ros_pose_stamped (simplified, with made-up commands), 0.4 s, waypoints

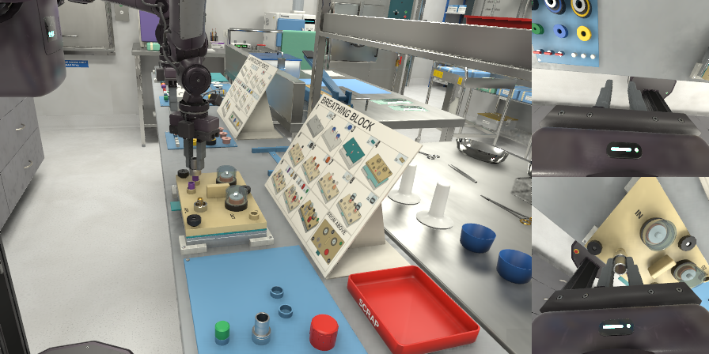R 396 62 956, 0 0 -100, 77 -64 0, 21. L 368 389 1021, 0 0 -100, 0 -100 0, 27. Base. Camera 297 -837 1321, 27 87 -40, 96 -28 6
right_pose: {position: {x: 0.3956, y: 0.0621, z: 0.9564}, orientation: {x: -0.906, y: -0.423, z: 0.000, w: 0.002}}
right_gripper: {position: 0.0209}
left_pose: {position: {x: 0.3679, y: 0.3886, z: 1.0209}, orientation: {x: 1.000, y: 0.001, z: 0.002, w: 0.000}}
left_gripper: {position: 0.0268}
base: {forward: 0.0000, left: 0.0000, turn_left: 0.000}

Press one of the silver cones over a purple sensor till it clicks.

right_pose: {position: {x: 0.3956, y: 0.0619, z: 0.9414}, orientation: {x: -0.930, y: -0.369, z: 0.000, w: 0.001}}
right_gripper: {position: 0.0000}
left_pose: {position: {x: 0.3680, y: 0.3888, z: 1.0208}, orientation: {x: 1.000, y: 0.001, z: 0.002, w: 0.000}}
